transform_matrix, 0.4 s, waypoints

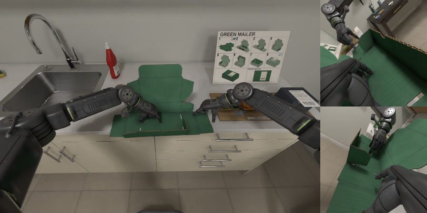R 516 -207 945, -8 14 -99, 31 94 11, 61, tips 13 -11 103, 13 89 104, 6 37 62, -9 34 55, -18 33 50. L 512 42 922, 1 -2 -100, -2 100 -2, 58, tips 13 10 103, 13 -84 105, 5 -37 62, -9 -33 55, -18 -32 51. Base. Head 0 48. Camera 128 -1 1449, 67 0 -74, 0 -100 0
right matrix: -0.948 0.309 -0.077 0.516 0.296 0.945 0.140 -0.207 0.115 0.110 -0.987 0.945; gripper: 0.061; thumb: 0.013 -0.011 0.103; index: 0.013 0.089 0.104; middle: 0.006 0.037 0.062; ring: -0.009 0.034 0.055; little: -0.018 0.033 0.050
left matrix: -1.000 -0.020 0.009 0.512 -0.020 1.000 -0.019 0.042 -0.008 -0.019 -1.000 0.922; gripper: 0.058; thumb: 0.013 0.010 0.103; index: 0.013 -0.084 0.105; middle: 0.005 -0.037 0.062; ring: -0.009 -0.033 0.055; little: -0.018 -0.032 0.051
base: 0.000 0.000 0.000
head: 0.000 0.832

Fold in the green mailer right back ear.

right matrix: -0.866 0.498 -0.048 0.594 0.472 0.844 0.255 -0.228 0.167 0.198 -0.966 0.944; gripper: 0.060; thumb: 0.013 -0.010 0.103; index: 0.013 0.090 0.103; middle: 0.005 0.037 0.062; ring: -0.008 0.034 0.055; little: -0.018 0.033 0.051
left matrix: -1.000 -0.023 0.003 0.511 -0.023 1.000 -0.012 0.044 -0.003 -0.012 -1.000 0.906; gripper: 0.044; thumb: 0.017 0.006 0.103; index: 0.014 -0.076 0.107; ring: -0.009 -0.034 0.055; little: -0.017 -0.032 0.051
